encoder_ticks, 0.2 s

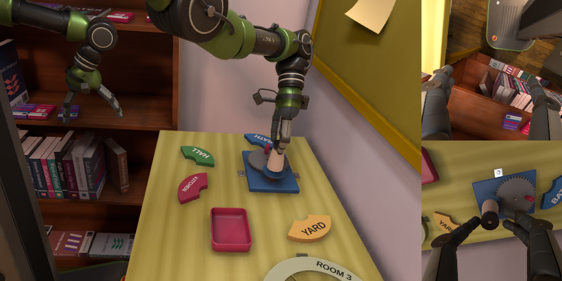R joints -25 33 45 -27 -107 -45, 567 -43 932, 1 1 -100, 36 93 1, 38, tips 0 -28 146, 12 27 146, -12 26 146. L joints 0 -46 121 0 -109 0, 107 222 913, 10 0 -100, -100 0 -10, 126, tips 0 75 145, 12 -74 147, -12 -74 147. Torso joints 815. Camera 174 -642 1339, 28 81 -51, 96 -28 7
1760,2426,2560,1737,834,1537,38,0,-28,146,12,27,146,-12,26,146,2051,1522,3421,2047,810,2044,126,0,75,145,12,-74,147,-12,-74,147,815

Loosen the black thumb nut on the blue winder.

1806,2502,2425,1964,770,1920,39,0,-28,146,12,27,146,-12,26,146,2050,1521,3421,2047,810,2045,126,0,75,145,12,-74,147,-12,-74,147,815
